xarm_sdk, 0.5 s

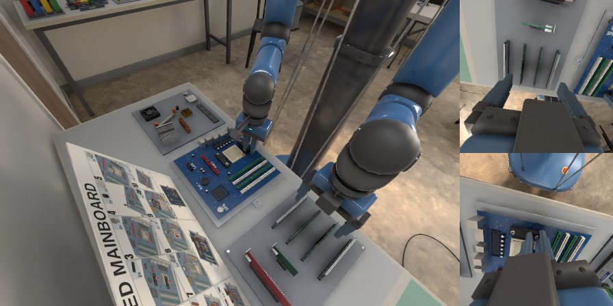R 343 -20 38, 0 0 -100, -41 91 0, 15. L 399 262 126, 0 0 -100, 0 -100 0, 94. Base. Camera 675 271 556, -40 -47 -78, -78 62 3
right.set_servo_cartesian([342.8, -19.6, 38.3, 179.9, 0.0, -155.6])
right.set_gripper_position(132)
left.set_servo_cartesian([399.1, 261.8, 126.1, -180.0, 0.0, 0.0])
left.set_gripper_position(850)
base.move(0.0, 0.0, 0.0)

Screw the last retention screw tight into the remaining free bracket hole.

right.set_servo_cartesian([342.7, -19.6, 38.3, 179.9, -0.1, -162.4])
right.set_gripper_position(0)
left.set_servo_cartesian([399.1, 261.7, 126.1, -180.0, 0.0, 0.0])
base.move(-0.1, 0.0, 0.0)
